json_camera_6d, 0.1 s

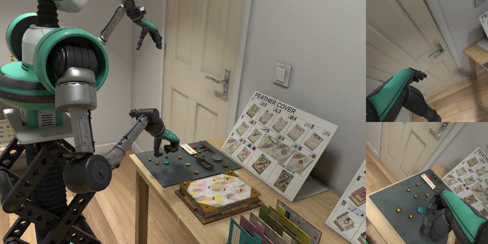R -73 131 1272, -7 92 38, 70 -22 68, 9, tips 17 29 107, 18 65 108, 6 43 74, -10 40 66, -22 39 60. L -159 -353 1550, -7 92 38, -81 17 -56, 96, tips 15 12 123, 21 -106 124, 4 -106 125, -13 -107 122, -28 -104 102. Base. Camera 651, 7 -92 -38
{"right": {"position": [-0.073, 0.131, 1.272], "rotation": [-0.713, -0.311, 0.628, 0.697, -0.222, 0.682], "gripper": 0.009, "thumb": [0.017, 0.029, 0.107], "index": [0.018, 0.065, 0.108], "middle": [0.006, 0.043, 0.074], "ring": [-0.010, 0.040, 0.066], "little": [-0.022, 0.039, 0.060]}, "left": {"position": [-0.159, -0.353, 1.550], "rotation": [0.579, 0.343, -0.740, -0.813, 0.167, -0.558], "gripper": 0.096, "thumb": [0.015, 0.012, 0.123], "index": [0.021, -0.106, 0.124], "middle": [0.004, -0.106, 0.125], "ring": [-0.013, -0.107, 0.122], "little": [-0.028, -0.104, 0.102]}, "base": [0.000, 0.000, 0.000]}

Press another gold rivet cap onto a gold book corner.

{"right": {"position": [-0.097, 0.145, 1.287], "rotation": [-0.701, -0.317, 0.639, 0.709, -0.213, 0.672], "gripper": 0.010, "thumb": [0.017, 0.029, 0.107], "index": [0.017, 0.065, 0.108], "middle": [0.006, 0.043, 0.074], "ring": [-0.010, 0.040, 0.066], "little": [-0.021, 0.039, 0.059]}, "left": {"position": [-0.158, -0.353, 1.551], "rotation": [0.579, 0.343, -0.740, -0.813, 0.167, -0.558], "gripper": 0.096, "thumb": [0.015, 0.012, 0.123], "index": [0.021, -0.106, 0.124], "middle": [0.004, -0.106, 0.125], "ring": [-0.013, -0.107, 0.122], "little": [-0.028, -0.104, 0.102]}, "base": [0.000, 0.000, 0.000]}
